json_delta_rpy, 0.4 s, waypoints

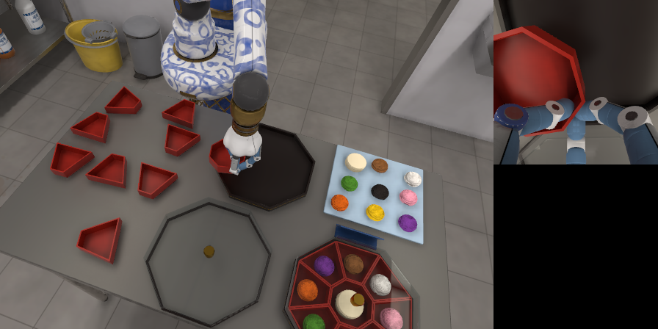R 494 307 86, 5 -3 -100, 55 83 1, 0, tips 0 -10 144, 5 4 142, -5 4 142. Base. Camera 929 418 757, -55 -11 -83, -30 95 7

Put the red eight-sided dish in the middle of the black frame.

{"arm": {"position": {"x": -44.9, "y": 74.9, "z": -5.0}, "rotation": {"roll": 0.2, "pitch": 0.1, "yaw": -10.8}, "grip": 0.03, "thumb": {"thumb_x": 0.0, "thumb_y": 15.0, "thumb_z": -9.1}, "index": {"index_x": -16.9, "index_y": -10.9, "index_z": -13.0}, "middle": {"middle_x": 17.0, "middle_y": -10.8, "middle_z": -13.0}}, "base": {"forward": -0.1, "left": 0.0, "turn_left": 0.0}}
